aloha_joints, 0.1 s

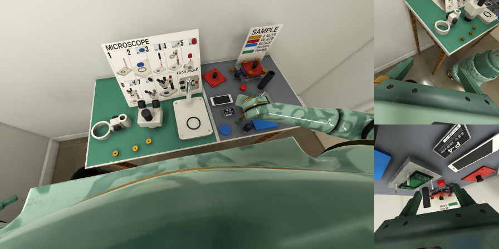R joints 23 62 -61 122 27 -95 -51, 409 -365 92, 60 -38 -70, 54 84 0, 78. L joints -54 50 51 79 150 -91 107, 201 591 148, 53 -52 -67, -71 -71 -1, 110. Torso joints 388. Base. Camera 107 -11 619, 39 -8 -92, -19 -98 0
[-0.938, 0.877, 0.897, 1.376, 2.614, -1.594, 1.863, 1.00, 0.409, 1.078, -1.060, 2.124, 0.476, -1.664, -0.887, 0.71, 0.388, 0.000, 0.000, 0.000]

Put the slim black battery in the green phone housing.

[-0.937, 0.878, 0.897, 1.376, 2.613, -1.594, 1.863, 1.00, 0.429, 1.140, -1.155, 2.156, 0.313, -1.386, -1.107, 0.71, 0.388, 0.000, 0.000, 0.000]
